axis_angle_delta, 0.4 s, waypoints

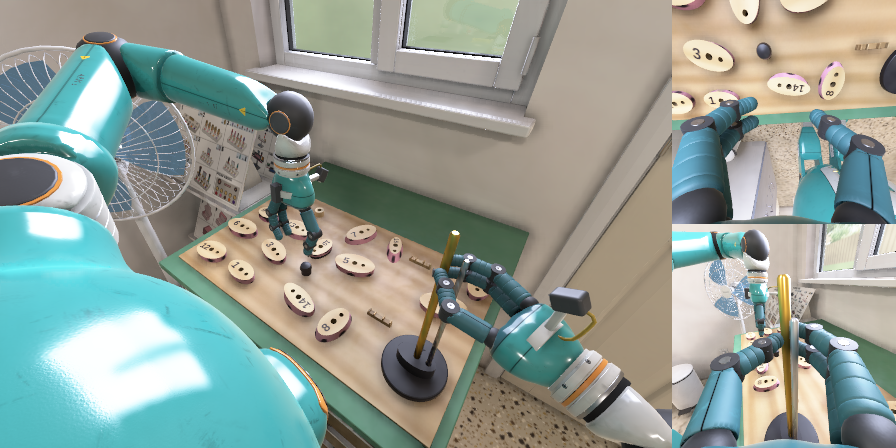R 403 -35 270, 20 98 0, 98 -20 0, 5, tips 0 -8 143, 12 13 148, -12 14 147. L 371 250 173, -8 -1 -100, 1 -100 1, 57, tips 0 38 146, 12 -37 147, -12 -37 147. Base. Camera 118 -119 564, 55 55 -63, 71 -71 -1

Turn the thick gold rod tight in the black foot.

right position: 0.1 0.0 -0.3; rotation: -0.52 0.57 -0.63 0.3; gripper: 0.0; thumb: 0.0 1.8 -0.9; index: 0.0 -2.4 -1.2; middle: 0.0 -2.2 -1.1
left position: -3.1 6.6 -4.6; rotation: -0.01 0.03 1.00 36.5; gripper: 5.8; thumb: 0.0 0.1 0.0; index: 0.0 0.0 0.0; middle: 0.0 0.0 0.0
base: 0.0 0.0 0.0
